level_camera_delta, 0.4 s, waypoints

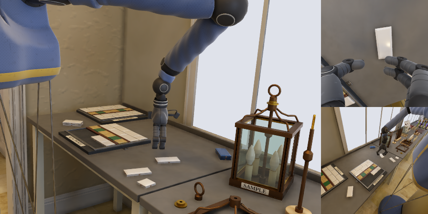R 17 495 1425, -1 100 3, 6 4 -100, 47, tips 0 -36 158, 15 34 160, -15 34 160. Base. Camera 553, 1 22 98, 100 -6 0

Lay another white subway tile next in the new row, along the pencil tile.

R548524473497475499500t500500500i500500500m500500500 B500500500
